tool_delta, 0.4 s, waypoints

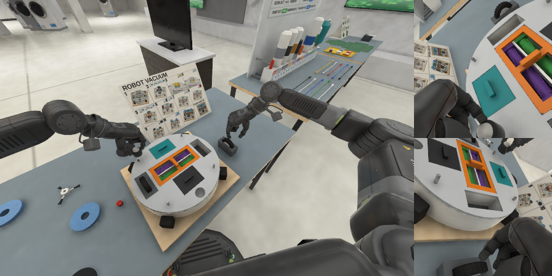R 127 446 411, 0 100 -3, -100 -1 -9, 19, tips 15 23 124, 15 70 126, 7 44 74, -10 40 66, -22 39 60. L -264 420 313, -5 100 -3, -74 -6 -67, 16, tips 15 -25 124, 15 -67 125, 6 -45 63, -10 -43 55, -22 -42 51. Base. Head -11 46. Camera 1379, 1 75 67, 100 -1 0

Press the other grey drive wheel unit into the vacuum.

R493513496501498453501t500500500i500500500m500500500r500500500l501500499 L615473494497498550485t502478493i503523492r500501500l500500500 B500500500
